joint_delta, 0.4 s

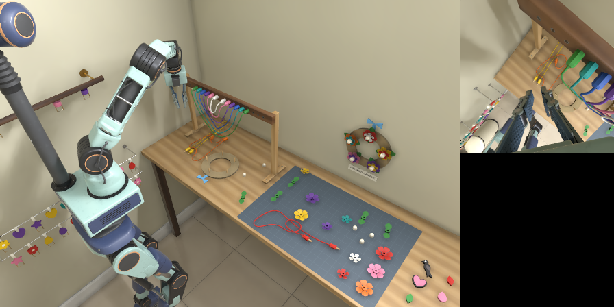R joints 20 42 61 92 -38 63 -7, 534 202 301, 6 9 -99, 82 -57 0, 21. Torso joints 408. Base. Camera -210 -976 1123, 50 58 -65, 71 -70 -7

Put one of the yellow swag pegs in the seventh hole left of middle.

R517591541530411504210500 B500500500
